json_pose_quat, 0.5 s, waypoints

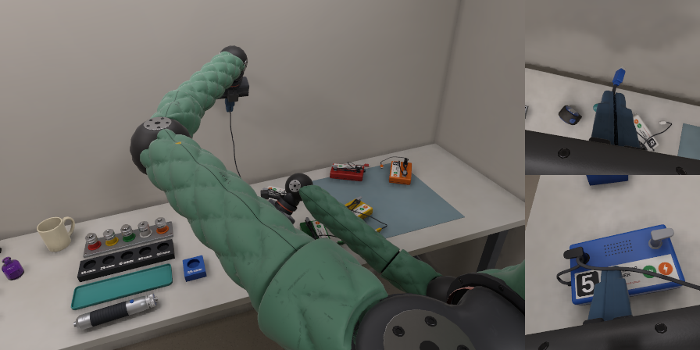R 793 243 43, -13 69 -71, 98 18 0, 0. L 1124 238 367, 47 8 -88, 2 -100 -8, 1. Camera -66 406 845, 82 -18 -54, -26 -96 -8
{"right": {"position": [0.793, 0.243, 0.043], "rotation": [0.292, -0.591, -0.712, -0.244], "gripper": 0.000}, "left": {"position": [1.124, 0.238, 0.367], "rotation": [0.040, -0.969, 0.002, -0.245], "gripper": 0.001}}

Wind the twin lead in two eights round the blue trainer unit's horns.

{"right": {"position": [0.792, 0.244, 0.035], "rotation": [0.289, -0.593, -0.713, -0.238]}, "left": {"position": [1.116, 0.277, 0.471], "rotation": [0.043, -0.969, 0.004, -0.241], "gripper": 0.000}}
